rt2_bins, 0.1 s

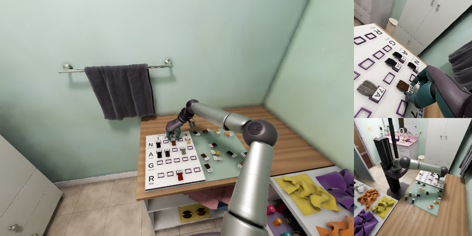R 609 127 42, 0 0 -100, -8 100 0, 8, tips 15 30 124, 15 62 125, 6 45 63, -10 43 56, -22 41 51. Base. Camera 28 147 640, 79 -6 -61, -7 -100 0

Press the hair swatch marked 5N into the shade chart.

0 128 128 125 128 128 128 255 128 128 128 128 128 128 128 128 128 128 128 128 128 128 128 128 128 128
